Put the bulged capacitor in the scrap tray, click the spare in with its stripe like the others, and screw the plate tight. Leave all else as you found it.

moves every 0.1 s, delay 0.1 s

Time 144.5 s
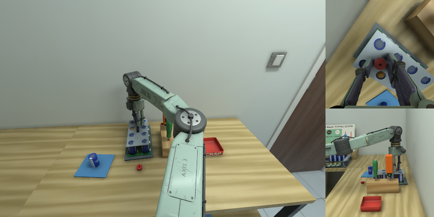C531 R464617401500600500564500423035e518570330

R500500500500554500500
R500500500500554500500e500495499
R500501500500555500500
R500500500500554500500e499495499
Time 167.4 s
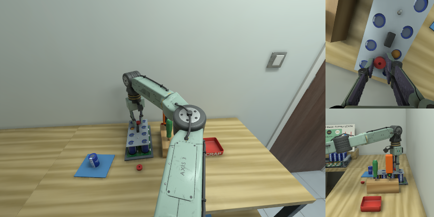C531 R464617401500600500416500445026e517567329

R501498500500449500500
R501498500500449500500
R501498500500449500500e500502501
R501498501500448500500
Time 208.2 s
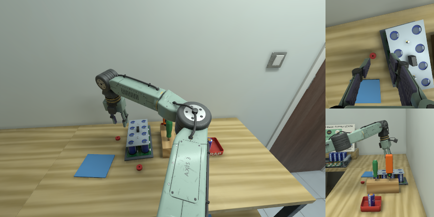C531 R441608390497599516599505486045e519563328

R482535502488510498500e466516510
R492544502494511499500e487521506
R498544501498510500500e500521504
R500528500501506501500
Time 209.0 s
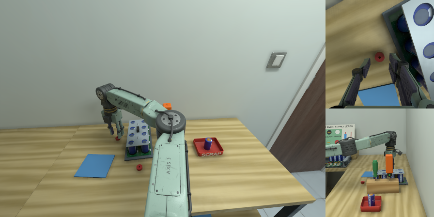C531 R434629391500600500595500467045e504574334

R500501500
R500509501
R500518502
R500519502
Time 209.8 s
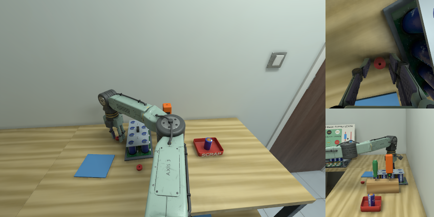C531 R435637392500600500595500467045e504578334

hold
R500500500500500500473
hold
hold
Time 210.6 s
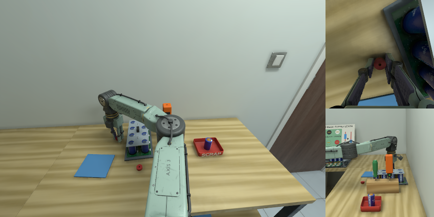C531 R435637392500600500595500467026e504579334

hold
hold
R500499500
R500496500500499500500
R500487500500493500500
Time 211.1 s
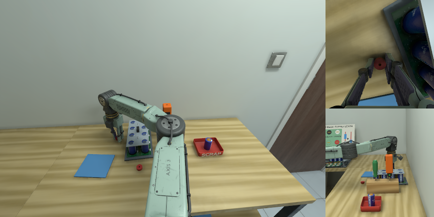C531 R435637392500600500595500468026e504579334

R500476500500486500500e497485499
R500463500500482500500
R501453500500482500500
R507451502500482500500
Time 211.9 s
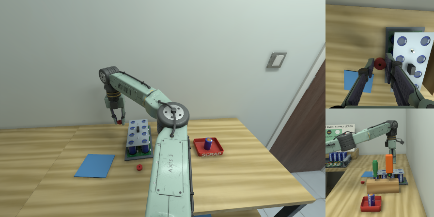C531 R447609396500600500598500518026e508566331

R547502516499482500500e522502496
R536509512500482499500
R524516508501484499500
R511513504501490500500
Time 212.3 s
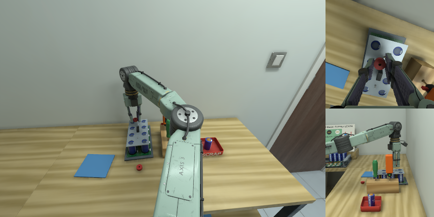C531 R462612400500600500592500540026e515567330

R503505501500496500500
hold
hold
R500501501
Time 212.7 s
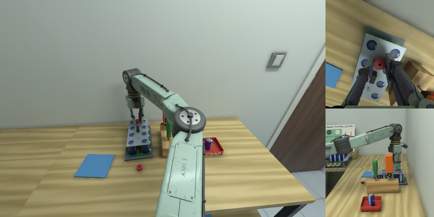C531 R464614401500600500589500546026e517569330

R500502501
R499504500
R499506500
R500507500
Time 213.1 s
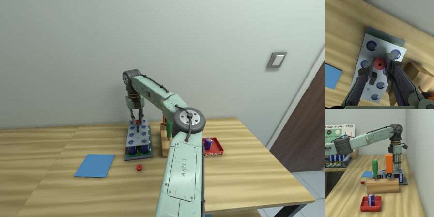C531 R464615401500600500589500546026e517569330

R500507500
hold
hold
R500502501500523500500
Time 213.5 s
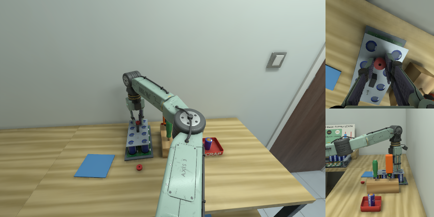C531 R464617401500600500589500546026e517571330

R500502501500545500500e501498499
R500502501501555500500
R500502500500555500500e501496499
R500502500500555500500
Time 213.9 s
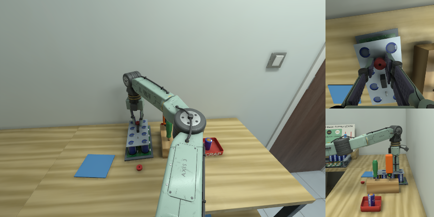C531 R464617401500600500599500484026e518570330

R499502500500555500500e500496499
R499502500500555500500
R499502501500555500500e499496499
R499502501500555500500
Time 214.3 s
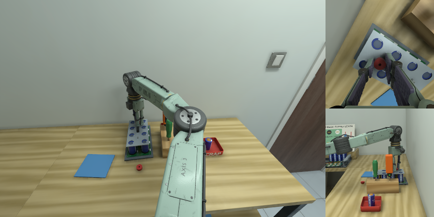C531 R464617401500600500556500417026e518568330

R498502501500555500500e499496499
R498502501500554500500
R498502501500555500500e499496499
R498502501500556500500
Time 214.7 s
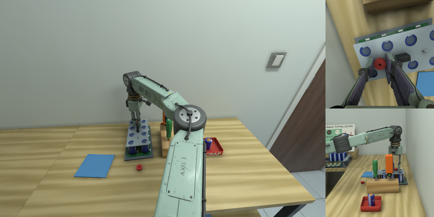C531 R464617401500600500478500403026e518567329

R498502502500555500500e498496499
R498502502500554500500
R498502502501555500500e499495499
R498502502501555500500
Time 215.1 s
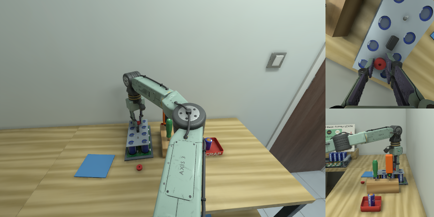C531 R464617401500600499409500459026e517564329

R498502503501556500500e499493497
R499502503501555500500
R499502503501555500500e499494498
R499502503501554500500
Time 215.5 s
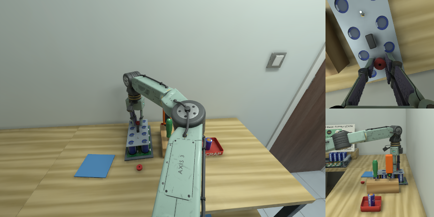C531 R464617401500600499404500529026e517562328

R499502503501555500500e498493498
R499502503501555499500
R500502503501555499500e497493498
R500502502500556500500
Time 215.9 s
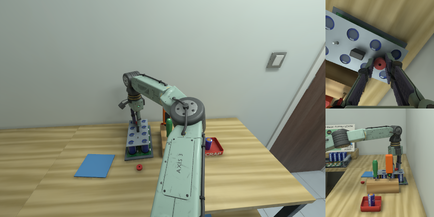C531 R464617401500600500466500594026e516559327

R500502502500555500500e497493498
R500502502500556500500
R500502502500552500510e497492498
R500502502500535500509
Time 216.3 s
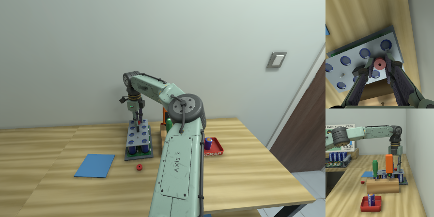C531 R464617401500600500535500594026e515557327

R500502501500515500500
hold
R500499500
hold
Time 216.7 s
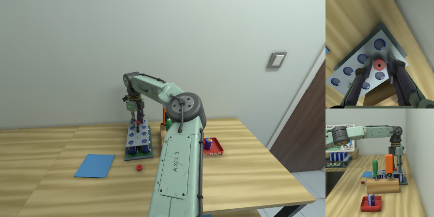C531 R464618401500600500555500584035e515555326

hold
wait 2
R500500500500478500500
R500500500500455500500e502506501
R501500500500446499500
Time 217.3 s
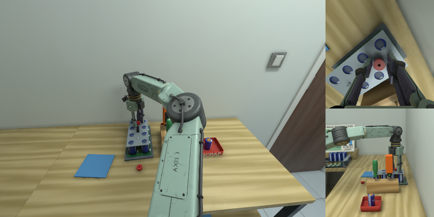C531 R463618401499600500543500590035e515556327

R500500500500446500500
R500500500500447500500e502506502
R500500500500447500500
R500500500500445500500e502505501
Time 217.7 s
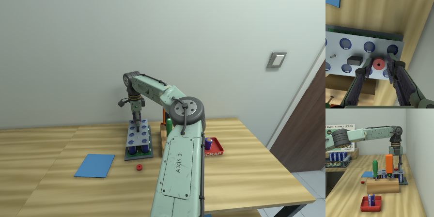C531 R464617401500600500465500594035e516559327

R501501500500446500500
R500500500500445500500e502506501
R500500500500446500500
R500500500500445500500e500504501
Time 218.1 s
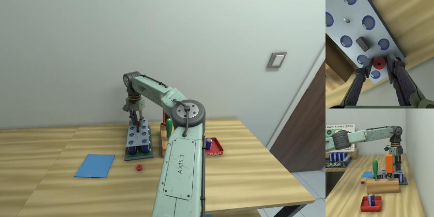C531 R464618401500600500408500539035e517562328

R500500500500445500500
R500500500500445500500
R500500500500447500500e501504501
R500500500501447500500
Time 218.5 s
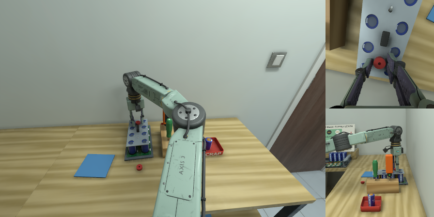C531 R464617401500600500409499458035e517565329

R500500500500446500500e500503501
R500500500500447499500
R500500500500446500500
R500500500500447500500e500504501
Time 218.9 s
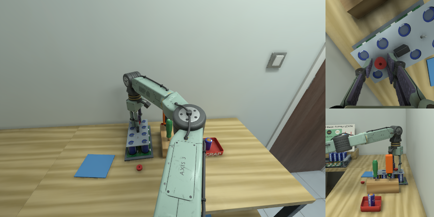C531 R464617401500600500467500405035e517567329

R500500500500445500500
R499500500500445500500e500502500
R500500500500446500500
R500500500500446500500e500502500
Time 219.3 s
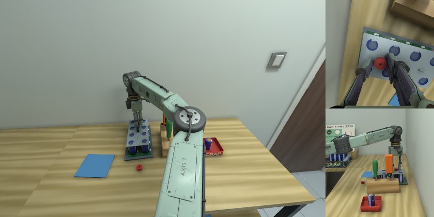C531 R464617401500600500546500411035e517568330

R500500500500445500500
R500499501500446500500
R500500500500446500500e500503501
R500500500500447500500
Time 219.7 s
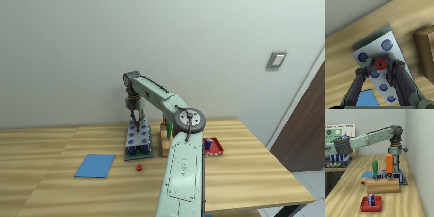C531 R464617401500600500596500473035e517570330

R500500500500449500482e500500500
R500500500500466500500
R500500500500485500500
hold
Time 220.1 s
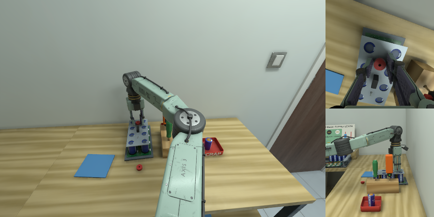C531 R464617401500600500592500539030e517570330

hold
hold
hold
R500500500500523500500
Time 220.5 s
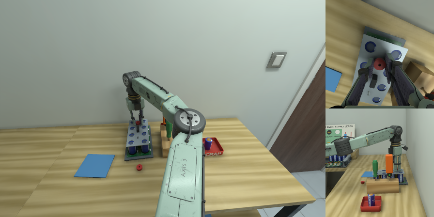C531 R464617401500600500591500542026e517570330

R500500500500545500500e501499499
R500500500500554500500
R500500500500554500500e500496499
R499500500500555500500
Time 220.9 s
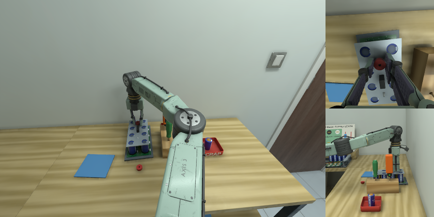C531 R464617401500600500600500491026e517570330

R499500500500555500500e499494499
R499500500500553500500
R498500500501554500500
R498500500500555500500e499495499
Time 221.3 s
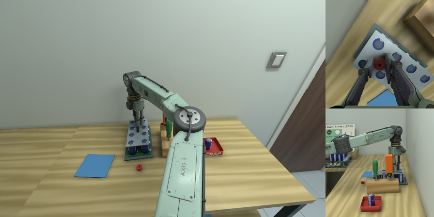C531 R464617401500600500562500421026e517568330

R498500501500553500500
R497500501501554500500
R497500501501554500500e499495499
R497500502501555501500
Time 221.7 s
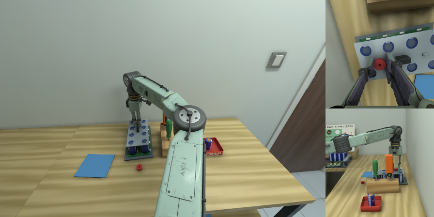C531 R464617401501600500485500401026e517567329

R497501502501554501500e499494499
R498500503501554500500
R498500503501553500500
R498500503501553500500e499494498
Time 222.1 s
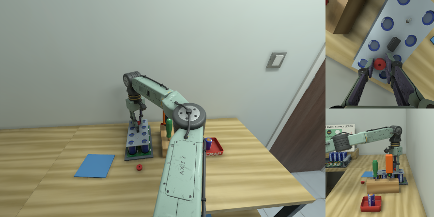C531 R464617401500600499417500444026e517565329

R498500503502554500500
R499501503501555500500e498493499
R499501504501555500500
R499501504501555499500e497493498
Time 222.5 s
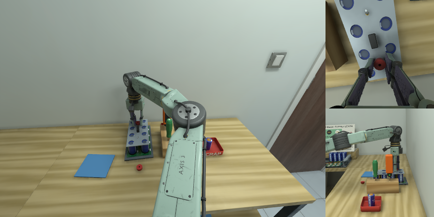C531 R464617400500600499402500521026e517563328

R500500503501554499500e497492498
R500500503501555499500
R500500503501554499500e497493498
R501500503501554499500
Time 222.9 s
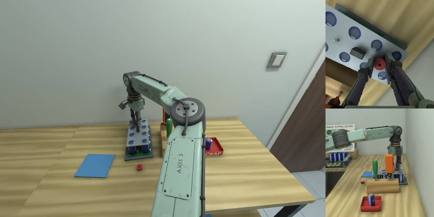C531 R463617401499600499449500586026e516560328

R501500502501555499500e497491498
R501500502500554499500
R501500502500550499510e496493498
R501500501500533499509
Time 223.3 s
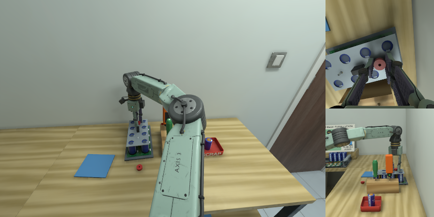C531 R463617401499600500527500596026e515557327

R501500501500515500500
hold
hold
hold
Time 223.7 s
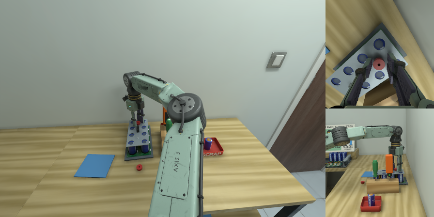C531 R464617401499600500555500583035e515556326

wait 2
R500500500500478499500
R500500500500455500500e501504501
R500501500500445500500
R500500500500445500500
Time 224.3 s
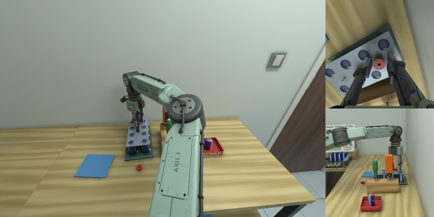C531 R464617401500600500525500597035e515557327

R500500500500447500500e502506502
R500500500500446500500
R500500500500446500500e502505501
R500501500500446500500
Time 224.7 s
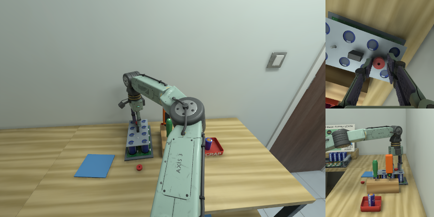C531 R464617401500600500446500584035e516560328

R500500500500446500500e501505501
R500500500500446500500
R500500500500447500500
R501501500500446500500e501506502
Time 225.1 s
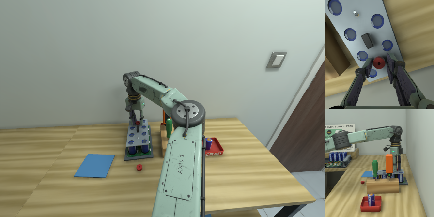C531 R463617401500600500402500519035e517563328

R501501500500445500500
R500499500500446500500e500503501
R499500500500446500500
R500500500500446500500e499502501
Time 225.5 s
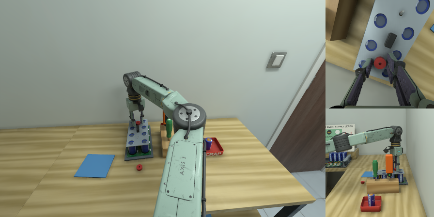C531 R464617401500600500425500434035e517566329

R500501500500446500500
R500499500501445500500
R500500500501446500500e502505501
R500500500500446500500
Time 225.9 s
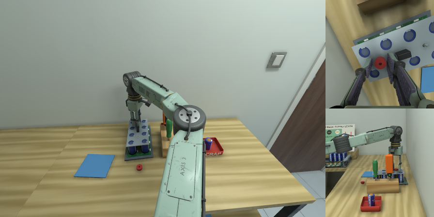C531 R464617401500600500487500401035e518567329

R500500500500446500500e499501501
R500501500500445500500
R500500500500446500500
R500500500500446500500e500504501
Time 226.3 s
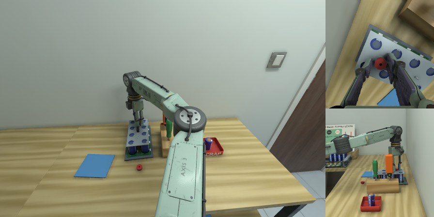C531 R464617401500600500570500429035e518570330

R500500500500445500500
R500500500500446500500e500501500
R500500500500446500500
R500500500501449500482e500500501
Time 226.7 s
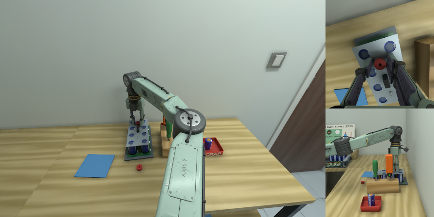C531 R464618401500600500600500492035e517571330

R500500500500467500500
R500500500500486500500
R500500500500497500500
hold
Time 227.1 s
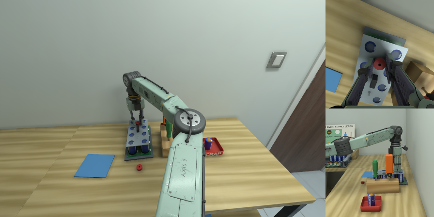C531 R464617401500600500591500542027e518571330

hold
R500500500500523500500
R500500500500545500500e500499500
R500500500500554500500
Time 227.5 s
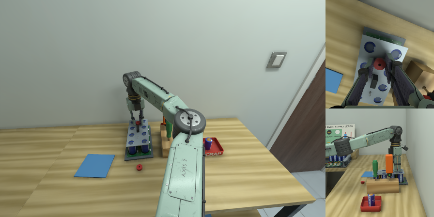C531 R464617401500600500595500531026e518571330

R500500500500555500500e500495499
R499500500500554500500
R499500500500554500500e500497499
R499500500500555500500
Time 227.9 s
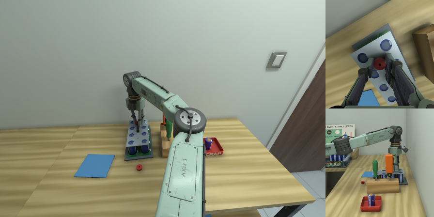C531 R464617401500600500588500452026e518570330

R498500500500554500500e499495499
R498500501500553500500
R498500501500554500500e498495499
R498500501500553500500
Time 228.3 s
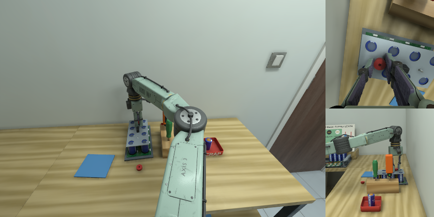C531 R464617401500600500525500403026e518568329

R498500501500554500500e498495499
R498500502500555500500
R498500502501555500500e498494499
R498500502501554500500
